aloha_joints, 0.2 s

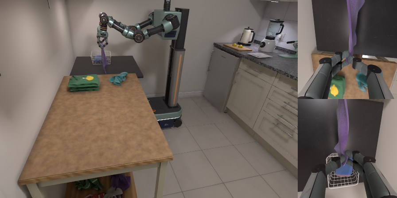R joints 60 -12 59 -2 -109 6, 688 -114 230, 17 9 -98, 98 4 17, 0, tips 0 -13 144, 12 2 146, -12 2 146. L joints 61 -13 58 -3 -109 7, 688 104 230, 17 -9 -98, -98 3 -17, 0, tips 0 9 144, 12 -3 147, -12 -2 146. Torso joints 691. Base. Camera 723 1762 632, -26 -83 -50, -96 27 5
[1.059, -0.221, 1.017, -0.054, -1.899, 0.118, 0.00, 0.000, 0.009, 0.144, 0.012, -0.003, 0.147, -0.012, -0.002, 0.146, 1.051, -0.202, 1.037, -0.038, -1.908, 0.104, 0.00, 0.000, -0.013, 0.144, 0.012, 0.002, 0.146, -0.012, 0.002, 0.146, 0.691, 0.000, 0.000, 0.000]

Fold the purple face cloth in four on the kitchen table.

[1.059, -0.221, 1.017, -0.054, -1.899, 0.118, 0.00, 0.000, -0.015, 0.130, 0.012, 0.019, 0.135, -0.012, 0.016, 0.135, 1.051, -0.202, 1.037, -0.039, -1.908, 0.104, 0.00, 0.000, 0.012, 0.131, 0.012, -0.018, 0.135, -0.012, -0.017, 0.135, 0.691, 0.000, 0.000, 0.000]
